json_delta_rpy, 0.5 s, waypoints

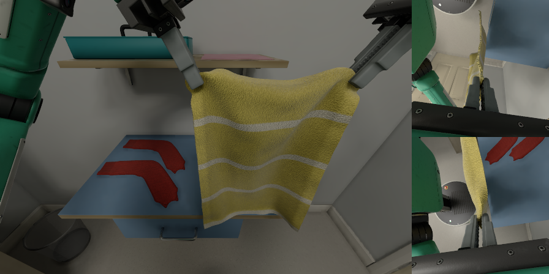R 367 -221 1243, -1 46 -89, 100 0 -1, 7. L 370 16 1240, -1 -46 -89, 100 0 -1, 4. Base. Head 0 33. Camera 143 -1 1285, 84 0 -55, 0 -100 0

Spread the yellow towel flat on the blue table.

{"right": {"position": {"x": -10.4, "y": -6.1, "z": -119.7}, "rotation": {"roll": -7.1, "pitch": 3.3, "yaw": -0.2}}, "left": {"position": {"x": -12.1, "y": 6.5, "z": -114.5}, "rotation": {"roll": 6.7, "pitch": 0.0, "yaw": -0.2}, "grip": 0.00}, "base": {"forward": 0.0, "left": -0.1, "turn_left": 0.0}}
